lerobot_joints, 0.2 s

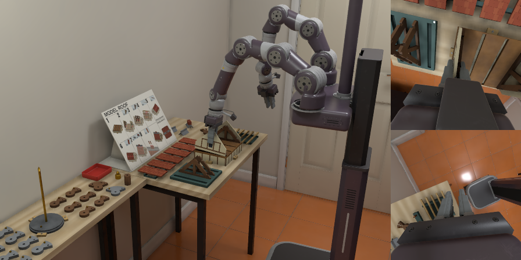R joints 6 28 31 115 -53 22 -28, 319 -284 189, -15 -29 -94, -96 28 7, 18. L joints -15 58 15 83 -20 22 29, 502 103 110, 8 11 -99, -6 -99 -12, 16. Torso joints 848. Base. Camera -182 1937 948, 36 -86 -37, -92 -39 0
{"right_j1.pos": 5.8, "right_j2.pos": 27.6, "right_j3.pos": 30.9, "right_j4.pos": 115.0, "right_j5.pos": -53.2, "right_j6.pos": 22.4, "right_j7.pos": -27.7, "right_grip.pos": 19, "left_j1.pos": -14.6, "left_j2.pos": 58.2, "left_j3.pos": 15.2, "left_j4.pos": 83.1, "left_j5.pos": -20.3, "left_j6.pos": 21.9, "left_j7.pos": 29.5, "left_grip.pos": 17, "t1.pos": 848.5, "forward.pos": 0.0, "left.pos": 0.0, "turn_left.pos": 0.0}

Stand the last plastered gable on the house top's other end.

{"right_j1.pos": 5.8, "right_j2.pos": 27.6, "right_j3.pos": 30.9, "right_j4.pos": 115.0, "right_j5.pos": -53.3, "right_j6.pos": 22.3, "right_j7.pos": -27.7, "right_grip.pos": 19, "left_j1.pos": -14.8, "left_j2.pos": 58.5, "left_j3.pos": 15.2, "left_j4.pos": 82.8, "left_j5.pos": -20.2, "left_j6.pos": 22.0, "left_j7.pos": 29.6, "left_grip.pos": 0, "t1.pos": 848.5, "forward.pos": 0.1, "left.pos": 0.0, "turn_left.pos": 0.0}
